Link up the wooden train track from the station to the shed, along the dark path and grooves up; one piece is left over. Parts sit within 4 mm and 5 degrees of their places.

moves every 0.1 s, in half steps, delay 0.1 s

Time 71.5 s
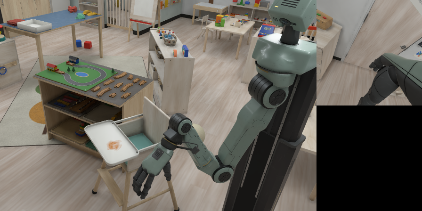C531 R506704438500600500423500436115t519487648i527625649m505626650r484626645e581713474

B530499468
B527499472
B524500476
B521500479
R502498499 B518500481
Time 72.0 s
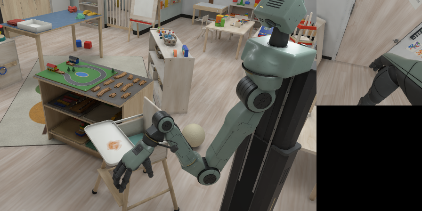C531 R488704443500600500416500446115t519487648i527625649m505626650r484626645e566713470

B515500483
B512500486
B509500489
B505500493
hold
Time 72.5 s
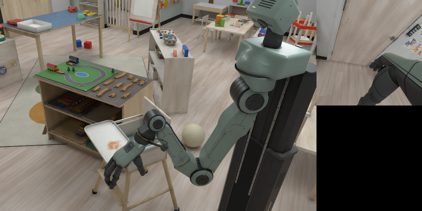C531 R480704446500600500413500450115t519487648i527625649m505626650r484626645e558713469

R502500499 B504500496
B512500493
B521500491
B529500490
B536500488
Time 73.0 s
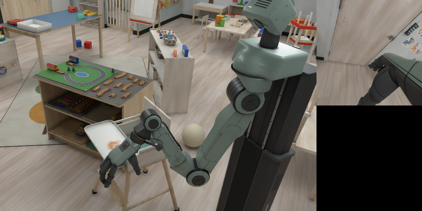C531 R474704446500600500412500452115t519487648i527625649m505626650r484626645e554713468

B542500485
B548499482
B553499479
B557499478
B559499477
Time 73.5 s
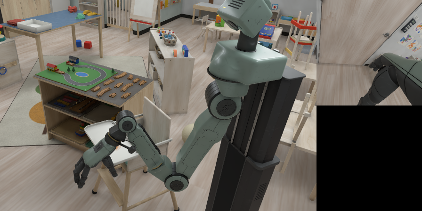C531 R449704444500600500409500459115t519487648i527625649m505626650r484626645e531713460

B560499475
R501498502 B560499475
B559499475
B557499476
B554499478
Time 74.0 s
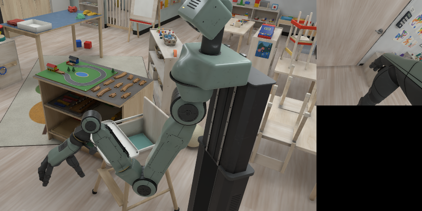C531 R416704444500600500405500467115t519487648i527625649m505626650r484626645e499713452

B549499480
B543499483
B536499486
B529500489
B522500492
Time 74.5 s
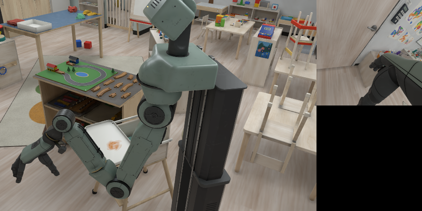C531 R392704446500600500403500474115t519487648i527625649m505626650r484626645e474713448

B513500494
B505500496
R504498501 B503500495
B507500491
B513500486
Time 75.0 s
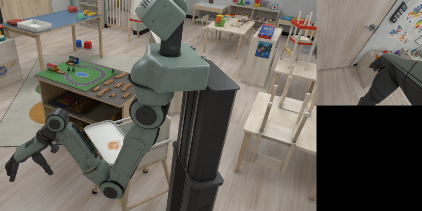C531 R387703447500600500403500476115t519487648i527625649m505626650r484626645e468713447

B518499482
B523499477
B528499474
B533499470
B537499465
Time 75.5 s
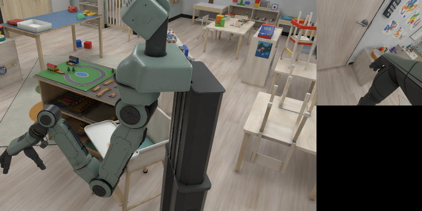C531 R375704456500600500401500485115t519487648i527625649m505626650r484626645e457713449

R496502501 B541498460
B545498456
B549498453
B552498449
B555497445
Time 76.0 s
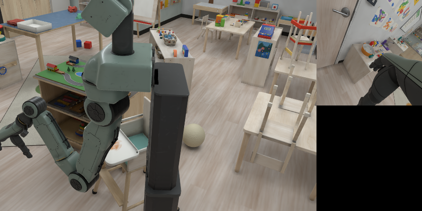C531 R355704476500600500400500502115t519487648i527625649m505626650r484626645e435713455

B557497443
B560497442
B562496440
B563496437
B563496438
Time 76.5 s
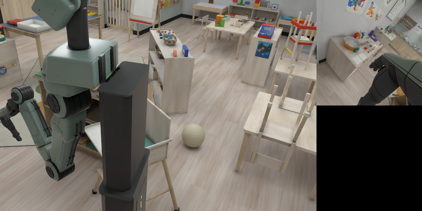C531 R333704509500600500403500525115t519487648i527625649m505626650r484626645e407713469

R501500502 B564496438
B564496438
B564496438
B563496438
B562496439
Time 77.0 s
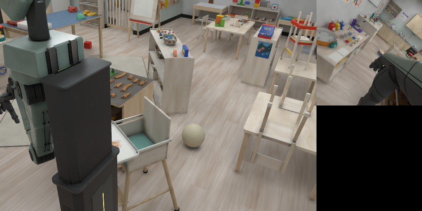C531 R319704548500600500412500548115t519487648i527625649m505626650r484626645e381713491

B560496441
B558496444
B555496447
B552497450
B550497454
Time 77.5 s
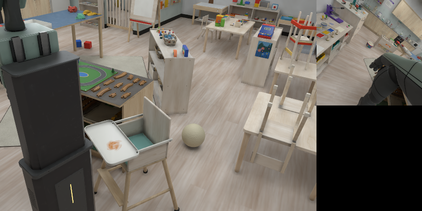C531 R315704586500600500425500567115t519487648i527625649m505626650r484626645e362713517

B547497457
B542498461
B538498466
R501498497 B533498470
B529498475
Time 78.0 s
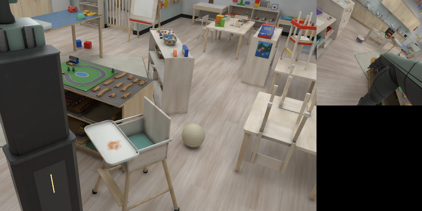C531 R318704615500600500438500578115t519487648i527625649m505626650r484626645e352713539

B524499481
R499500498 B519499487
B514499490
B509499494
B504499498
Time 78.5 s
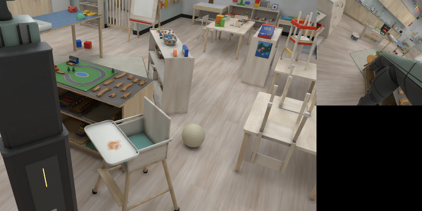C531 R320704627500600500443500583115t519487648i527625649m505626650r484626645e349713551

hold
hold
hold
hold
hold
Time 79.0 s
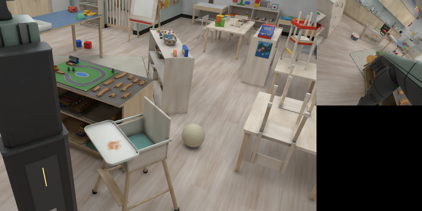C531 R319704627500600500443500582115t519487648i527625649m505626650r484626645e348713552

hold
hold
B500500500
B503500500
B508500499
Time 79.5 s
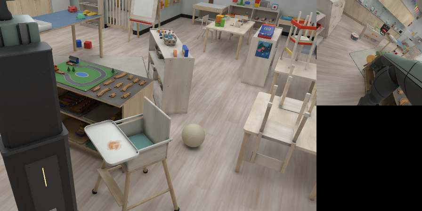C531 R320704628500600500444500583115t519487648i527625649m505626650r484626645e348713552

B515500500
B522500502
B528500504
B534501504
B539501503
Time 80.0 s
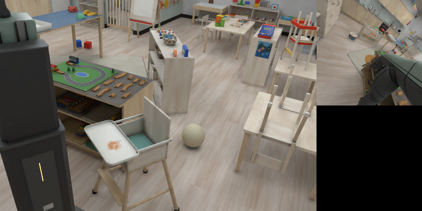C531 R317704638500600500446500584115t519487648i527625649m505626650r484626645e344713560

B544501501
B549501499
B553501497
B557501496
B559501495
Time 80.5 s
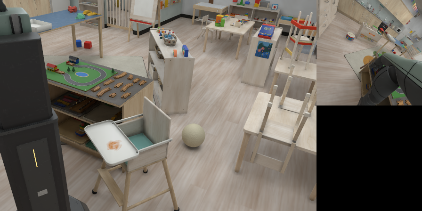C531 R304704661500600500447500585115t519487648i527625649m505626650r484626645e331713582

B561501493
B562501492
B563501491
B563501490
B561501489
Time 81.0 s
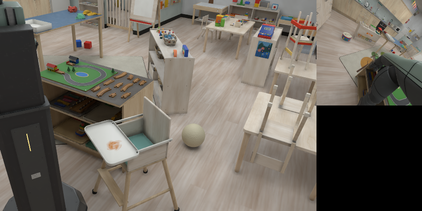C531 R289704692500600500449500586115t519487648i527625649m505626650r484626645e314713611

B559500489
B557500489
B554500492
B551500493
B547500493
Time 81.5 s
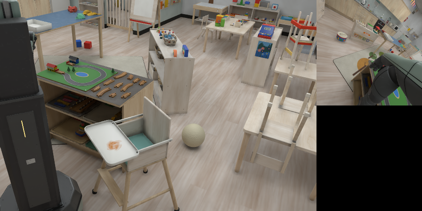C531 R277704721500600500452500588115t519487648i527625649m505626650r484626645e300713640

B541500493
B535500494
B530500495
B524500497
B517501498
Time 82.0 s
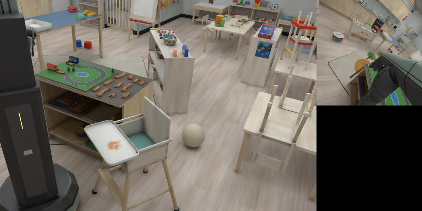C531 R270704740500600500454500589115t519487648i527625649m505626650r484626645e290713660

B510501498
B504501498
B502501497
B504501492
B507500485
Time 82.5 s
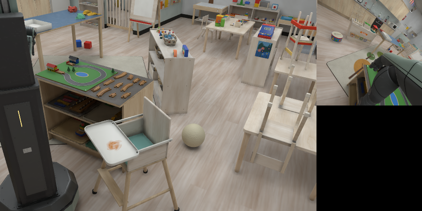C531 R270704743500600500455500589115t519487648i527625649m505626650r484626645e288713665

B509500478
B512500473
R502500499 B515500467
B517500460
R501500502 B519500455
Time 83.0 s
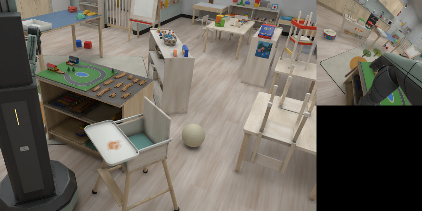C531 R280704752500600500464500593115t519487648i527625649m505626650r484626645e290713670

B521499450
B523499445
R502500499 B525499442
B527499438
B528498434
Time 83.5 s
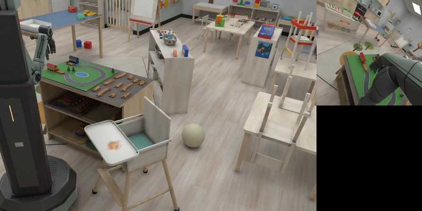C531 R302704764500600500482500598115t519487648i527625649m505626650r484626645e296713682

B529498431
B530498431
B530498431
B530498430
B530498430
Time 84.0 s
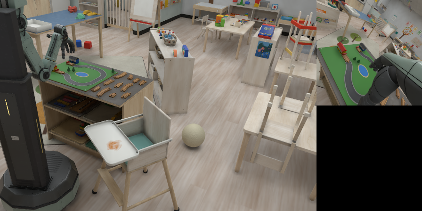C531 R335704773500600500508500600115t519487648i527625649m505626650r484626645e308713695

R502500499 B530498431
B530498432
B529498434
B527498437
B526498440
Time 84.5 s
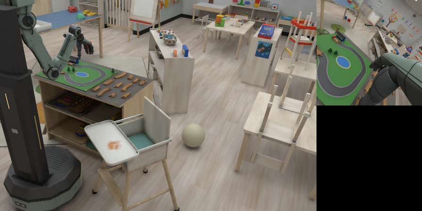C531 R369704774500600500533500594115t519487648i527625649m505626650r484626645e322713706

B525498444
B524498449
B522498454
R498500501 B519498459
B516499464
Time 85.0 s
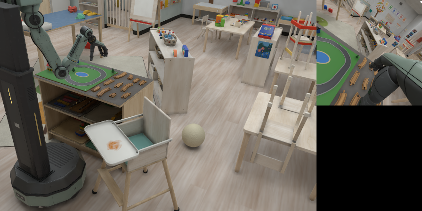C531 R395704768500600500552500585115t519487648i527625649m505626650r484626645e336713711

B514499469
B512499474
B510499479
R499500503 B507499485
B504499492
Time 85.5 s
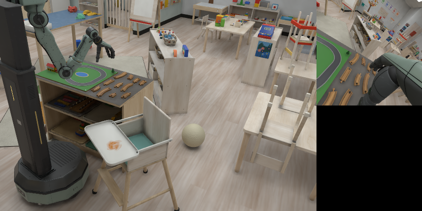C531 R408704764500600500561500579115t519487648i527625649m505626650r484626645e344713713

hold
hold
hold
hold
B500500500
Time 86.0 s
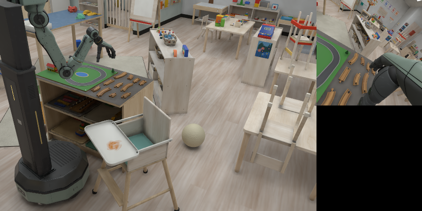C531 R408704763500600500561500579115t519487648i527625649m505626650r484626645e345713713

hold
Ri501500500m501500500r500485501
Ri502500500m502500500r500454492
Ri503500500m502500500r502429461
Rm502500500r503442442
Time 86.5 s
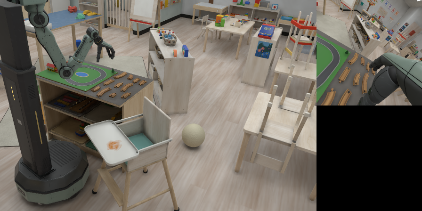C531 R408704763500600500561500579115t519487648i529625649m507626650r484590642e345713713

Rr503473450
hold
Rr500499492
Rt500501500i500498501m500499500r500501495
R507508496500506500500t500504501i500493501m500496500
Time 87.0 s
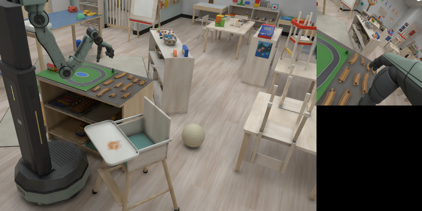C531 R408704763500600500561500579115t519487647i530625649m508626650r487547583e345713713

R516520490500514500500t500507501i500490501m500493500
R535540478500530500500t500509501i500490500m500490500
R554562467500546500500t500510500i500491499m500489500
R563574461500554500500t500510500i500490500m500489500
R566578458499556498500t500510500i500490500m500490500
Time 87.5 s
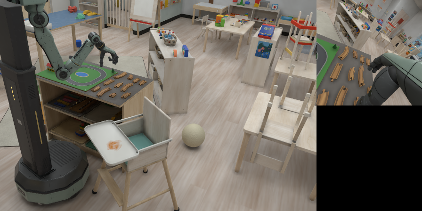C531 R418715758499600500581501559092t520500649i530609650m508613650r487548580e340715710

R566578458499558498500t500511500i500489500m500490500
R566578458499558498500t500511500i500489500m500489500
R566576458499556496500t500511500i500495500m500489500
R566576458499556496500t500509500i500496500m500495500
R567576460499558496500t500503500i500496500m500495500
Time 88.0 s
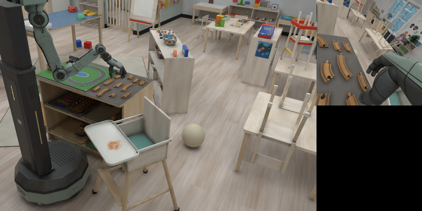C531 R436736746499600501600501509060t520516649i530595650m508596650r487548580e336716708

R567576460499558498500t500502500
R552560467499546498500t500502500
R535538479497528497500t500499500
R518518490497514497500t499500500
R506506498499506498500t500501500
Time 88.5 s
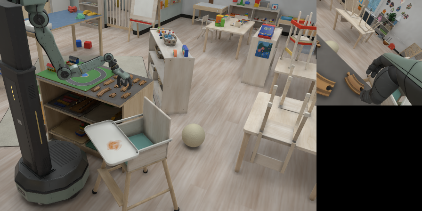C531 R450752738499600500595501469054t520519649i530591650m508592650r487548580e342714710

Rt500502500
hold
hold
R500506500e497508499
R499520498e500522500
R499536498e500536500
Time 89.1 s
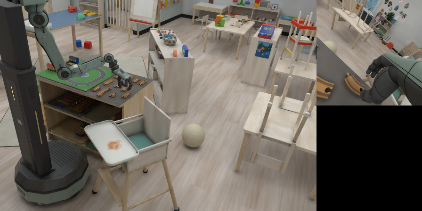C531 R450753738500600500595500467052t520520649i530591650m508592650r487548580e343715711

R500544500e498542501
R501544502e500542500
R500534500e500538500
R500516500e500524500
hold
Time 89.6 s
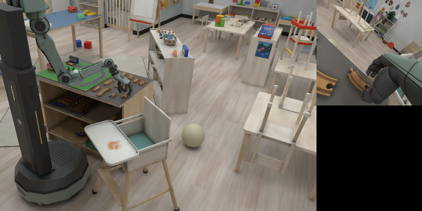C531 R450764737500600500595500467052t520520649i530591650m508592650r487548580e343725711

hold
hold
hold
R498510501
R498518501
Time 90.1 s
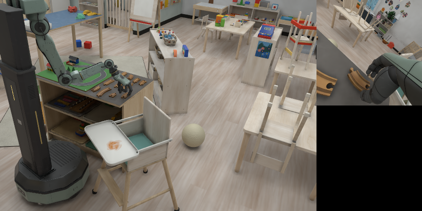C531 R450765738500600500595500467052t520520649i530591650m508592650r487548580e343726711

R500522500
R500524500
R499520498
R499514498
R500508500
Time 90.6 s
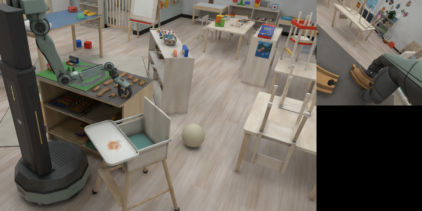C531 R450770737500600500595500467052t520520649i530591650m508592650r487548580e342726710

hold
Ri501501500
hold
Rt500502500i501498500m500498500
Rt500505500i500495500m500495500
Rm500492500
Rt500505500i500494500m500495500
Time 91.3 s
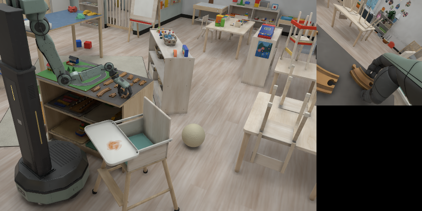C531 R450771737500600500595500467050t519521649i531590650m508590650r487548580e342726710

Rt500505500i500495500m500495500
Rt500505500i500495500
Rt500506500m500497500
R500504500t500502500i500499500m500499500
Rt501512498i499495499m500496499r500500498
Rt502521495i499490498m500491497r500500496
